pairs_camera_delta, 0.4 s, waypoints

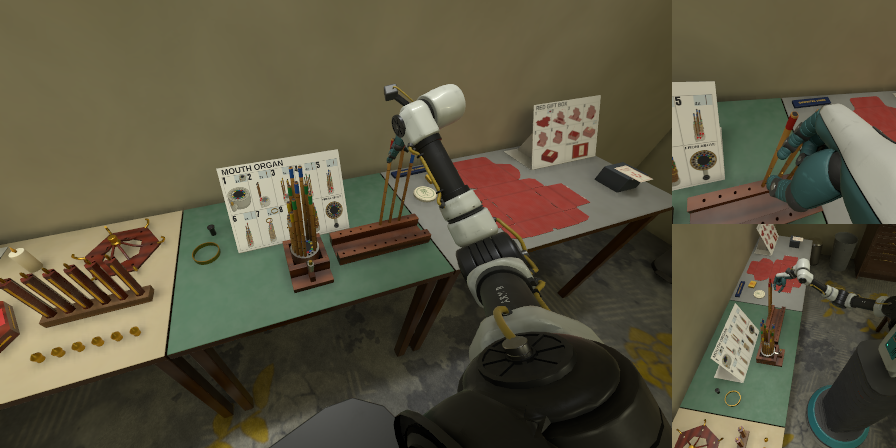R 151 -189 748, -36 59 72, 29 -67 69, 10, tips 15 29 124, 15 65 126, 6 43 74, -10 40 66, -22 39 60. Base. Head -32 44. Camera 762, 0 -72 -70

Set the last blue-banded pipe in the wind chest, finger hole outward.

position x=+96 y=-37 z=+55 rotation rx=+3.9 ry=+11.4 rz=+20.4 thumb thumb_x=+0 thumb_y=+0 thumb_z=+0 index index_x=+0 index_y=+0 index_z=+0 middle middle_x=+0 middle_y=+0 middle_z=-1 ring ring_x=+0 ring_y=+0 ring_z=-1 little little_x=+1 little_y=+0 little_z=+0 | base forward=+0 left=+0 turn_left=+0.0
